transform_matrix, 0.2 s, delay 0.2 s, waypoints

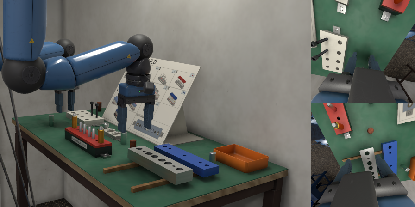R 366 -205 114, 1 5 -100, 100 -6 0, 74. L 351 247 72, 0 0 -100, -99 -10 0, 38. Base. Camera -248 -1121 415, 59 78 -21, 81 -59 4
right matrix: 0.058 0.998 0.007 0.366 0.997 -0.059 0.054 -0.205 0.055 0.004 -0.999 0.114; gripper: 0.074
left matrix: 0.102 -0.995 0.004 0.351 -0.995 -0.102 0.000 0.247 0.000 -0.004 -1.000 0.072; gripper: 0.038
base: 0.000 0.000 0.000

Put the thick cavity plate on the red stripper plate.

right matrix: 0.033 0.999 0.007 0.380 0.999 -0.033 0.023 -0.292 0.023 0.006 -1.000 0.086
left matrix: 0.102 -0.995 0.003 0.351 -0.995 -0.102 0.001 0.248 -0.001 -0.004 -1.000 0.072
